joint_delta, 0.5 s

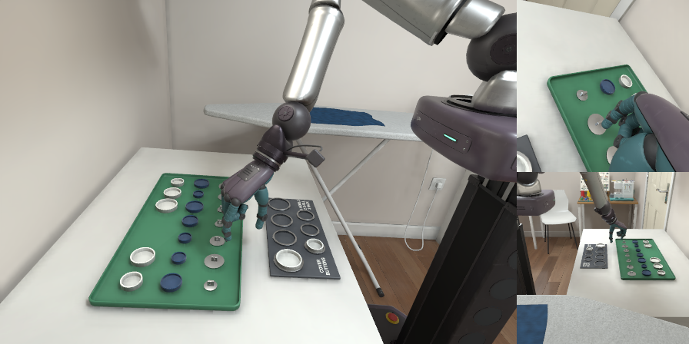R joints 33 70 38 111 12 -14 -73, 501 95 67, -3 3 -100, 79 61 0, 40, tips 15 9 124, 15 85 126, 6 44 74, -10 41 65, -22 40 58. Torso joints 782. Camera 492 576 433, -2 -90 -44, -100 -2 8

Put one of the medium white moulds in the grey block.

R314514395220571664556499t500499500i500500500m500500500r500499501l500499502
